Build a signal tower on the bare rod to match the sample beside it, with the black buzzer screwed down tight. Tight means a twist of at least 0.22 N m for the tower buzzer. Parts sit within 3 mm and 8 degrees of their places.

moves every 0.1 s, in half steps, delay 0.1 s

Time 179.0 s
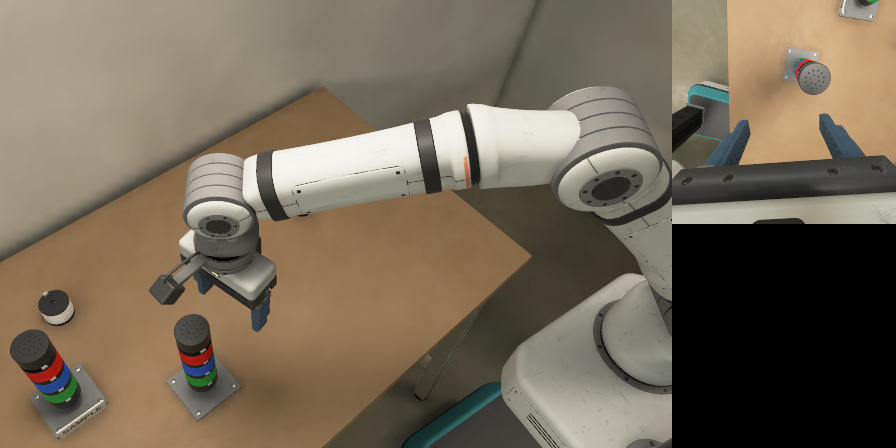C554 R483682346500600500417500556080e574602350

done
